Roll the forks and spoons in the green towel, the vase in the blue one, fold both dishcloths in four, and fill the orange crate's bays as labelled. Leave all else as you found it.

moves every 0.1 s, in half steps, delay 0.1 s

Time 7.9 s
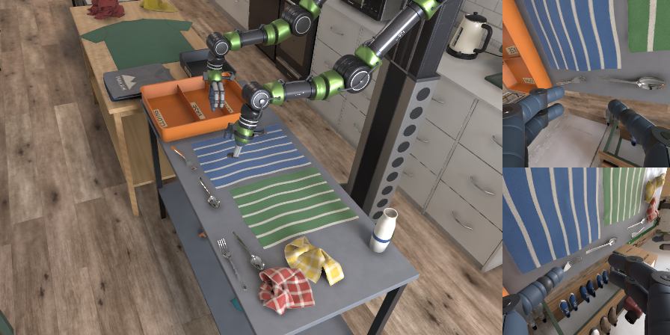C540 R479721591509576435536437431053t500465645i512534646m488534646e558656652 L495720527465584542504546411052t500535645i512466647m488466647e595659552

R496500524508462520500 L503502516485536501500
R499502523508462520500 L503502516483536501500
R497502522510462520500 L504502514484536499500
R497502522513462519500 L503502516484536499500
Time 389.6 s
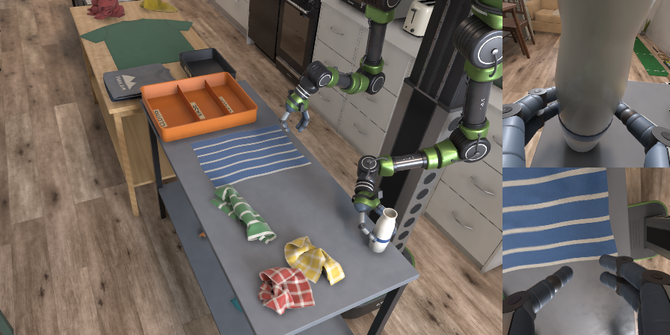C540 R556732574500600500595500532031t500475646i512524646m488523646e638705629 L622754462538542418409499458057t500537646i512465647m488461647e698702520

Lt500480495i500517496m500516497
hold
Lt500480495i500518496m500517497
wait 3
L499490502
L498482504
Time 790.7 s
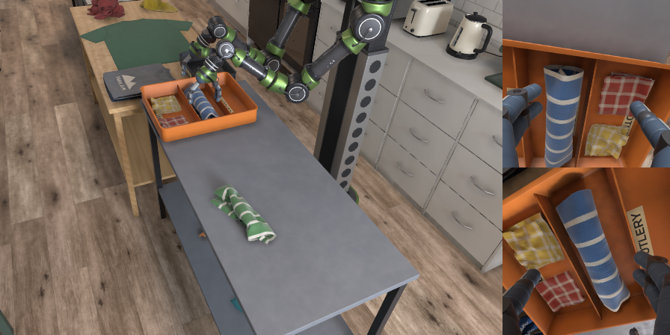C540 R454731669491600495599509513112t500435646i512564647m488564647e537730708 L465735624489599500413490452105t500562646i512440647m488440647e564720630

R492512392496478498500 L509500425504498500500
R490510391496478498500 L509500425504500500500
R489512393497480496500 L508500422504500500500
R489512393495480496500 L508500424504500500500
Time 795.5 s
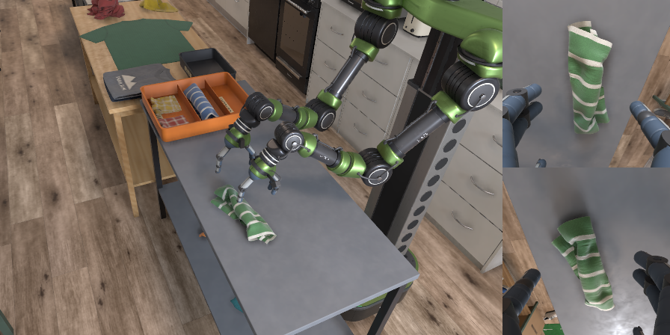C540 R501736518497599489592507538112t500435646i512564647m488564647e581719579 L519736485490599505413494452105t500562646i512440647m488440647e616720505

R493540481502496496500 L498540499502498496500
R491554476502494496500 L496554498503498495500
R490558473502492496500 L496558498
R489558475502492496500 L496556498502498496500
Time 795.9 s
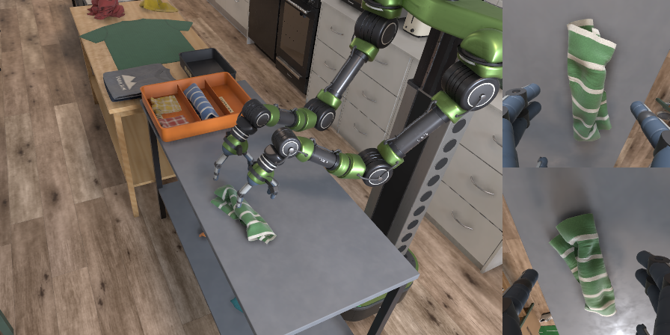C540 R499743515500600490592504540118t500432646i512567647m488567647e580718578 L518743485493600506413496451108t500563646i512438647m488438647e617720505

R489558475502492496500 L496556498502498496500
R491554476502494496500 L496554498503498495500
R492550479501494498500 L498552499
R494544484501496498500 L498546499
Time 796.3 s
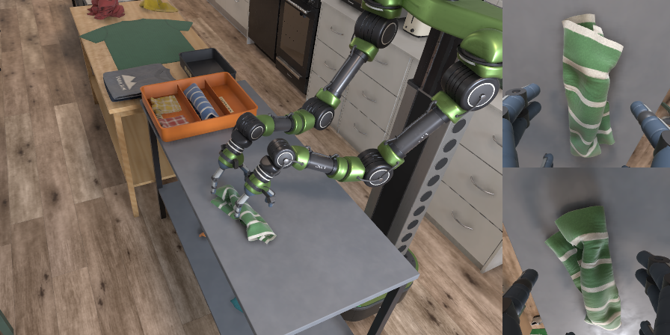C540 R497753511503600492590501544118t500432646i512567647m488567647e578716576 L517753484495600507413500450108t500563646i512438647m488438647e617720505

R498540490 L500540500501500498500
R500534496 L502534501
R501532498 L502530501
R500530500 L502530501
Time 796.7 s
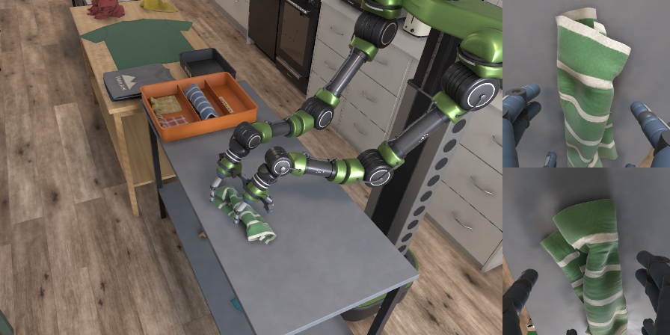C540 R496761509504600492589500545118t500432646i512567647m488567647e577714575 L517761484497600508413501450108t500563646i512438647m488438647e618721505

R502530501 L502528501
R502528501 L502530501
R502526501 L502526501
R502516501 L502518501
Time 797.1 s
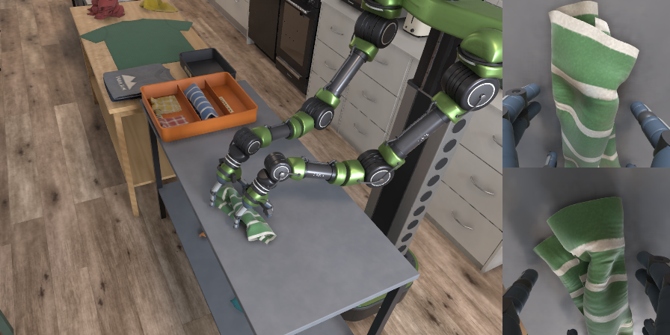C540 R496766509504600492589500545118t500432646i512567647m488567647e578715575 L517766484497600508413501450108t500563646i512438647m488438647e618721505

R502508501
hold
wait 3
R504498502t500502500i500497500m500497500 Lt500499500i500502500m500502500
Rt500506501i500496501m500496501 Lt500495501i500504501m500504501
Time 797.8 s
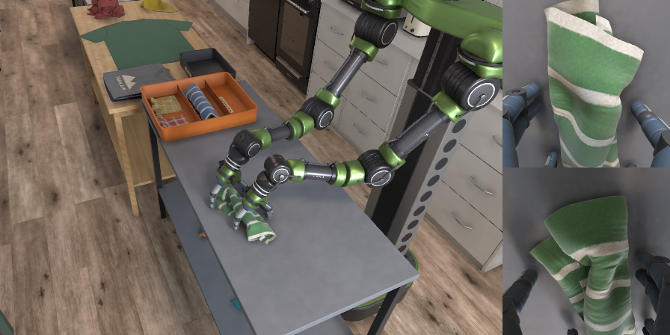C540 R496768508504600492589500545118t500432646i512567647m488567647e578715575 L517768484497600508413501450108t500563646i512438647m488438647e619721505

R505498503t500503500i500498500m500498500 Lt500498500i500502500m500502500
R505498503t500504500i500496500m500496500 Lt500495501i500504501m500504501
R505498503t500503499i500497499 Lt500486501i500511501m500511501
R505500503t500504499i500497499m500497499 Lt500497499i500503499m500503499
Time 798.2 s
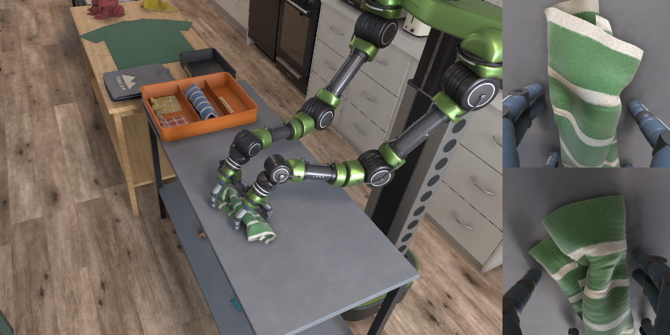C540 R497768509503600492589500545108t500437646i512562647m488562647e578715576 L517768484497600508413501450100t500559646i512442648m488442648e619721505

R505500503t500504500i500497500m500497500 Li500501499m500501499
R505500503t500505500i500495500m500496500 L500500500t500498499i500502499m500502499
R505498503i500495500m500495500 Lt500486500i500510500m500510500
R505498503t500505500i500495500 Lt500497500i500502500m500502500
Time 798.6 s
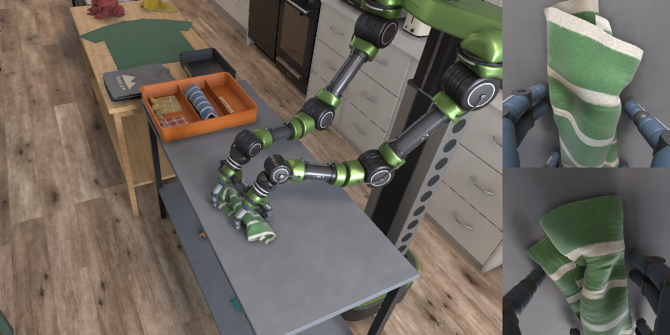C540 R497768509504600492589500545099t500443646i512559647m488558647e578716576 L516768484497600508413501450089t500553646i512447647m488447647e619721505

R505498503t500504500i500495500m500496500 Lt500503500
R505498503t500502500i500498500m500499500 Li500497500m500497500
Rt500510501i500492501m500492501
Rt500520499i500484500m500485500
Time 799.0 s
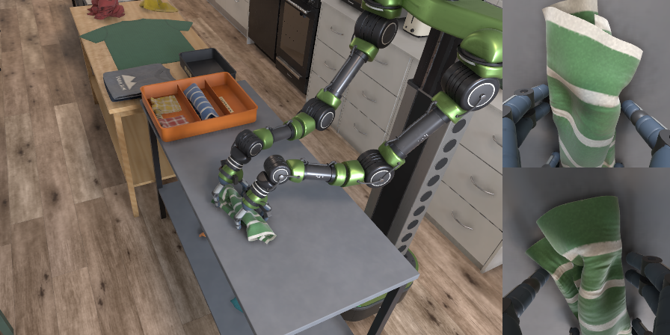C540 R498768509504600492589500545091t500446645i512555646m488555647e579716576 L516768484497600508413501450086t500552646i512449647m488449647e618721505

Rt500526498i500479500m500479500
R501500503t500517497i500483499m500485498 Lt500499500i500501500m500501500
Rt500509499i500488499m500489499 Lt500489500i500508500m500508500
R503500503t500504500i500491499m500492499 Lt500498500i500501500m500501500
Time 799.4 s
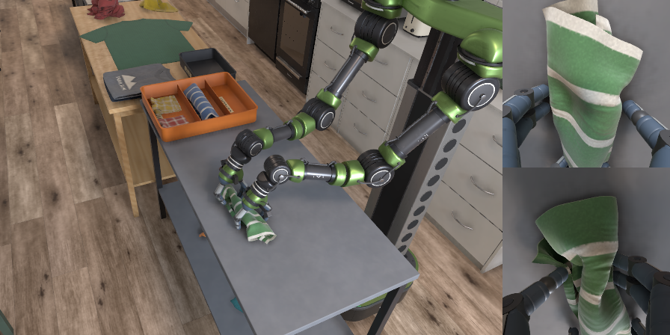C540 R498768509504600492589500545048t500471644i512536646m488535646e579716576 L516768484497600508413501450086t500552646i512449647m488449647e618721505

Rt500502501i500494500 Lt500487499i500510500m500510500
Rt500499501i500498500m500498500 Lt500484498i500514499m500514499
Rt500491501i500506501m500506501 Lt500483498i500515499m500515499
Rt500483501i500513501m500514501 Lt500508500i500496500m500495500
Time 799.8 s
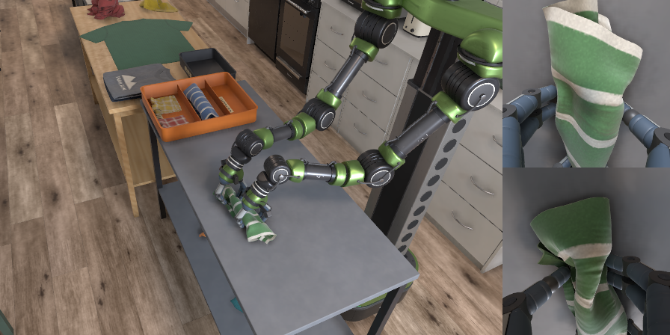C540 R498768509504600492589500545042t500472645i512530646m488530646e579716576 L516768484497600508413501450058t500536645i512461647m488461647e618721505

Rt500482501i500515501m500515501
Ri500515500m500511500 Li500490500
Rt500494500i500512500
Ri500509500
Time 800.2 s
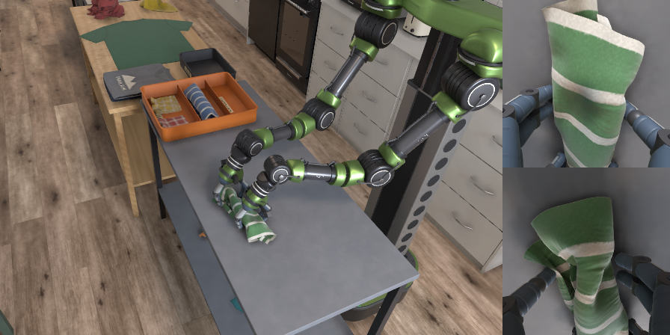C540 R498768509504600492589500545074t500454646i512544646m488545647e579716576 L516768484497600508413501450075t500546645i512455647m488454647e618721505

Ri500506500
Rt500502500i500498500m500498500 Lt500497500i500502500m500502500
R504500502t500512499i500489500m500491499 Lt500488499i500509499m500509499
Rt500522497i500480499m500483499 Lt500495500i500503500m500503500
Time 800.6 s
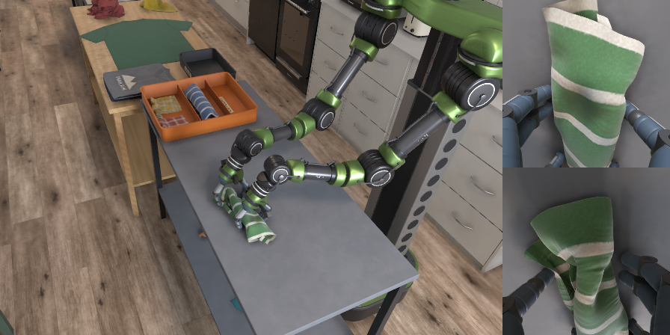C540 R498768509504600492589500545077t500454646i512549646m488545647e579716576 L516768484497600508413501450074t500546645i512455647m488455647e618721505

Rt500528494i500474497m500478497 Lt500501500
Rt500492500i500502500m500505500
Rt500484502i500508501m500509501 Lt500501500i500501500m500501500
R504498502t500479503i500513502m500512501 L500498500
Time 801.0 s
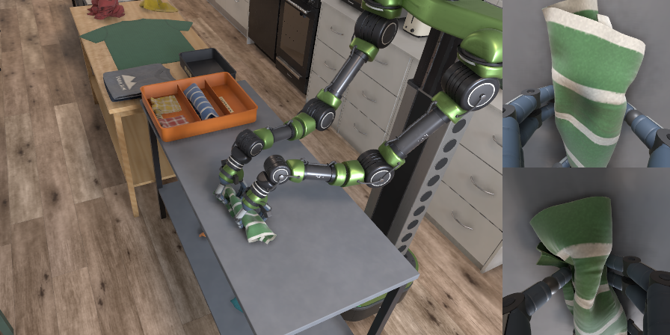C540 R498768509504600492589500545048t500468644i512533646m488533646e579717576 L516768484497600508413501450069t500544645i512457647m488457647e618721505

Rt500493501i500509501
Rt500499500i500507501
Rt500502500i500506500
Rt500501500i500501500m500499500 Lt500497500i500502500m500502500
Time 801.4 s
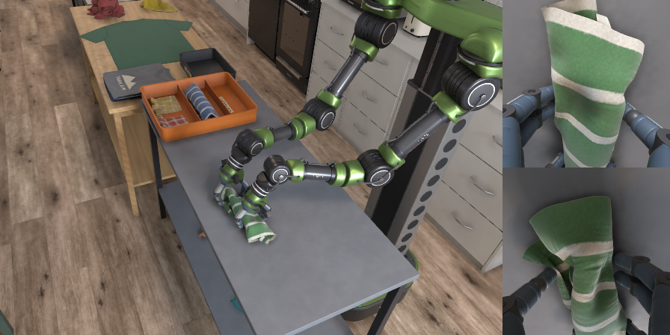C540 R498768510504600492589500545068t500456645i512542647m488541646e580717577 L516768484497600508413501450067t500542645i512459646m488458647e618721505

Rt500507500i500493500m500493500 Lt500488499i500509499m500509499
Rt500517498i500485499m500486499 Lt500496500i500503500m500503500
Rt500527494i500476496m500479496 Lt500486498i500511499m500512499
R502500501t500497500i500501500m500503500 Lt500482496i500516498m500516498
Rt500488502 Lt500487498i500512499m500512499
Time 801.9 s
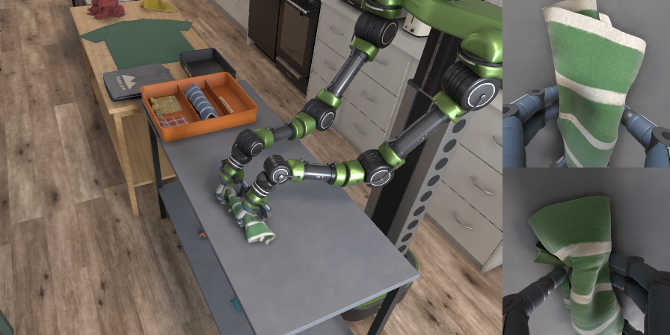C540 R499768510504600492589500545041t500472644i512530646m488529645e580717577 L516768484497600508413501450053t500534645i512464646m488464646e618721505

Rt500481503i500514502m500513502 Li500508499m500507499
Rt500491501i500509501m500506501 Lt500498501i500504500m500503500
Rt500498500i500507501m500502500 Lt500500501i500503500m500502500
Rt500502500 Lt500500501m500501500
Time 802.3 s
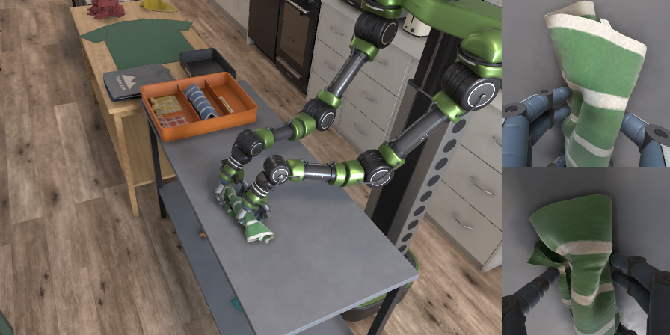C540 R499768510504600492589500545063t500458646i512537646m488538647e580717577 L516768484497600508413501450032t500524643i512474645m488475645e618721505

Rt500505500i500498500m500497500 Lt500501501i500501501m500500501
Rt500503500 Lt500505501i500496501m500495501
R504500502t500511498i500489499m500490499 Lt500510501i500492501m500491501
Rt500521495i500481497m500483497 Lt500511500i500491500m500490500
